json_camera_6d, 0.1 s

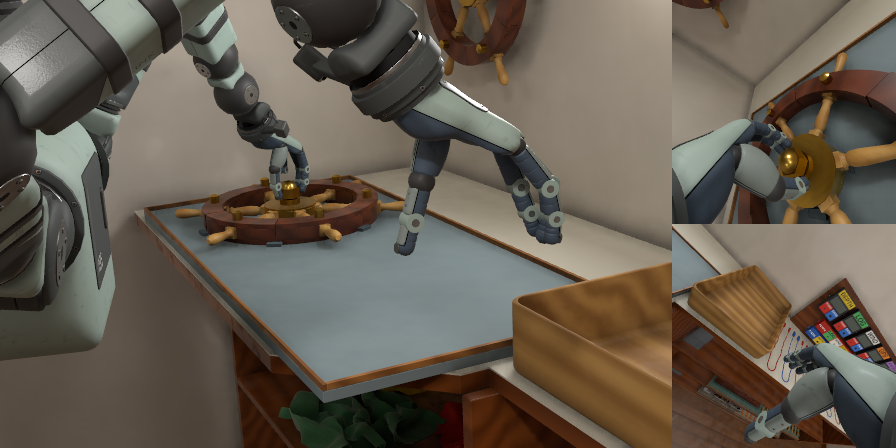R 98 7 686, 7 96 27, 98 -12 18, 81, tips 13 -10 103, 18 89 104, 3 90 105, -11 90 102. L -79 -58 1611, 6 96 27, -57 25 -78, 41, tips 12 -13 104, 20 -66 105, 6 -66 105, -8 -34 55. Base. Camera 438, -7 -96 -27
{"right": {"position": [0.098, 0.007, 0.686], "rotation": [-0.201, -0.257, 0.945, 0.977, -0.118, 0.176], "gripper": 0.081, "thumb": [0.013, -0.010, 0.103], "index": [0.018, 0.089, 0.104], "middle": [0.003, 0.090, 0.105], "ring": [-0.011, 0.090, 0.102]}, "left": {"position": [-0.079, -0.058, 1.611], "rotation": [0.818, 0.108, -0.565, -0.572, 0.250, -0.781], "gripper": 0.041, "thumb": [0.012, -0.013, 0.104], "index": [0.020, -0.066, 0.105], "middle": [0.006, -0.066, 0.105], "ring": [-0.008, -0.034, 0.055]}, "base": [0.000, 0.000, 0.000]}

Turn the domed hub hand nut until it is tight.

{"right": {"position": [0.098, 0.007, 0.686], "rotation": [-0.202, -0.258, 0.945, 0.977, -0.118, 0.176], "gripper": 0.081, "thumb": [0.013, -0.010, 0.103], "index": [0.018, 0.089, 0.104], "middle": [0.003, 0.090, 0.105], "ring": [-0.011, 0.090, 0.102]}, "left": {"position": [-0.078, -0.059, 1.611], "rotation": [0.990, -0.022, -0.141, -0.130, 0.269, -0.954], "gripper": 0.041, "thumb": [0.012, -0.013, 0.104], "index": [0.020, -0.067, 0.106], "middle": [0.006, -0.066, 0.105], "ring": [-0.008, -0.034, 0.055]}, "base": [0.000, 0.000, 0.000]}
